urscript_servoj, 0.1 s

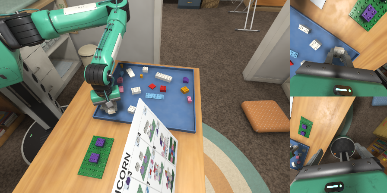R joints 113 16 -88 95 -67 97 -99, 498 11 1102, 0 0 -100, 0 -100 0, 110. L joints 108 81 -118 120 87 -80 24, 439 425 847, 0 1 -100, -26 -97 -1, 31. Torso joints 544. Base. Camera 865 385 1398, -57 29 -77, 49 87 -3
servoj([1.9768, 0.2778, -1.5353, 1.6593, -1.1635, 1.6852, -1.7305]) # right
rq_move(0) # right
servoj([1.8773, 1.4101, -2.0656, 2.0957, 1.5210, -1.3889, 0.4174]) # left
rq_move(184) # left
set_torso([0.544])
set_base([0.000, 0.000, 0.0000])

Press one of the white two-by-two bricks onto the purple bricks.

servoj([1.9776, 0.2779, -1.5345, 1.6579, -1.1624, 1.6865, -1.7312]) # right
servoj([1.9006, 1.2741, -2.0938, 2.0423, 1.5648, -1.3510, 0.3436]) # left
rq_move(255) # left
set_torso([0.543])
set_base([0.000, 0.000, 0.0005])
